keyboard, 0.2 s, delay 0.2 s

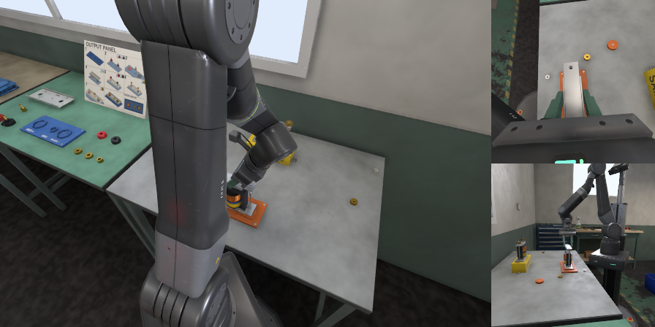R -37 560 462, -49 84 23, 43 0 91, 37. Base. Head -27 47. Camera 1508, 0 73 69, 100 0 0

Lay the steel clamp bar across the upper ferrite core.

> f13 x10
